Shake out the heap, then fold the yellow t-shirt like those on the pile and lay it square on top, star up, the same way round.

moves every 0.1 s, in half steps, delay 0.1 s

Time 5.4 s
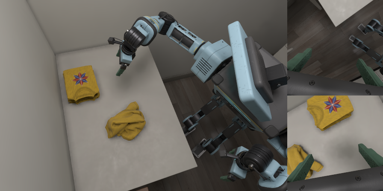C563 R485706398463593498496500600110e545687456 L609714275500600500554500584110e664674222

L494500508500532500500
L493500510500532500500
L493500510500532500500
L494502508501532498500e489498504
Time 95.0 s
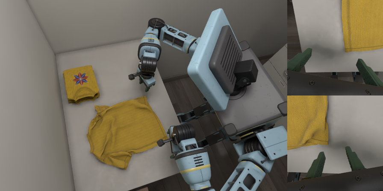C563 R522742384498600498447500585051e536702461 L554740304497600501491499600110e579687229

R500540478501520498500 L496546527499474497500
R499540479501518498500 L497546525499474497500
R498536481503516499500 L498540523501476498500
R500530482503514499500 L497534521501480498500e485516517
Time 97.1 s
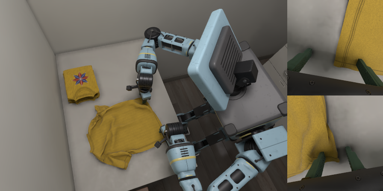C563 R522762376500600499467501594050e533713453 L553764313500600500461500592110e572701238

hold
hold
R501510503504500500497
R499504502
R499504502504500500497
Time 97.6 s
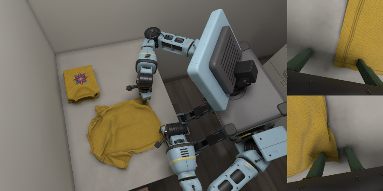C563 R522762376500600499467501594047e533713453 L553764313500600501461499592110e572701237

hold
R501504503502500501497
hold
R499504502502502501497
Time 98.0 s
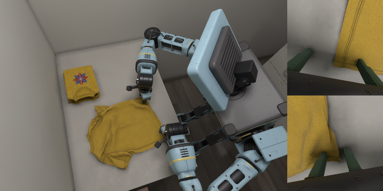C563 R522762376500600499467501594042e533713453 L553764313500600501461499592110e572701237

hold
R499504502503500499497
hold
R501504503500500500497
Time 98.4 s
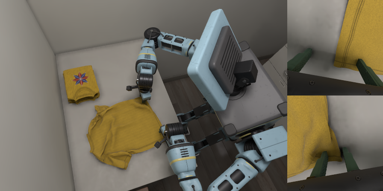C563 R522762376500600500468500595036e533713453 L553764313500600501461499592110e572701237

hold
R499504502502500501497
R499504502
R499504502503500499497
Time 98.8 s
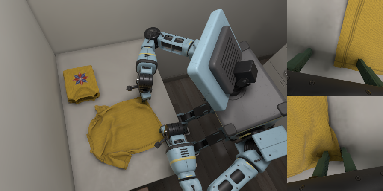C563 R522762376500600500467500595031e533713453 L553764313500600501461499592110e572701237

hold
R499504502500500500497
R499504502500500500490
R501504503502500501490
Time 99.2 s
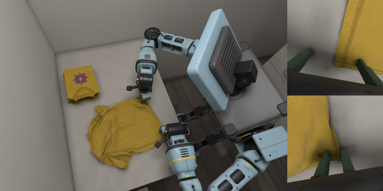C563 R522762376500600499467501594020e533713453 L553764313500600501461499592110e572701237

R501504503502500501491
R499504502501500498492
R498504504501500498495
hold
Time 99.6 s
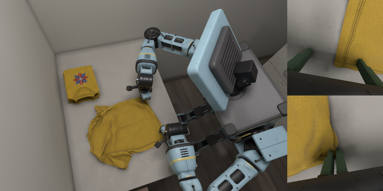C563 R522762376501600500467500594004e533713453 L553764313500600501461499592110e572701237

hold
L500502500498500499460
L500502500498500499460
R499504502502502501490 L501502498498500499460
L501502498498500499460
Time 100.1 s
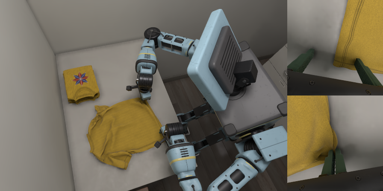C563 R522762376500600500467500594004e533713453 L553764313500600501461499592093e572701238

L501504498498500499460
L499504497498500499471
hold
hold
